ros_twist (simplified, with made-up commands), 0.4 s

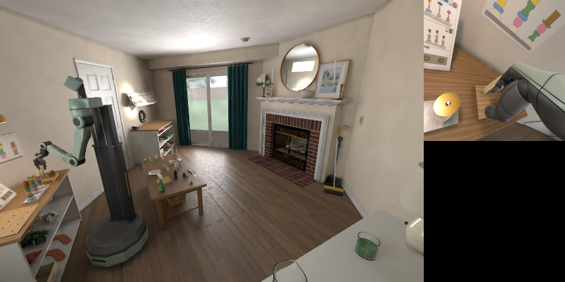R 58 -619 177, 0 0 -100, -3 -100 0, 27, tips 19 24 148, 20 88 150, 8 52 90, -14 49 80. Base. Camera 1353 1292 853, -94 -16 -29, -15 99 -4

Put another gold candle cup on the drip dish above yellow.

twist: {linear: {x: -0.165, y: -0.106, z: -0.109}, angular: {x: 0.01, y: 0.01, z: 0.03}}
gripper: {position: 0.027}
thumb: {thumb_x: 0.000, thumb_y: 0.000, thumb_z: 0.000}
index: {index_x: 0.000, index_y: 0.000, index_z: 0.000}
middle: {middle_x: 0.000, middle_y: 0.000, middle_z: 0.000}
ring: {ring_x: 0.000, ring_y: 0.000, ring_z: 0.000}
cmd_vel: {linear: {x: 0.000, y: 0.000}, angular: {z: 0.000}}
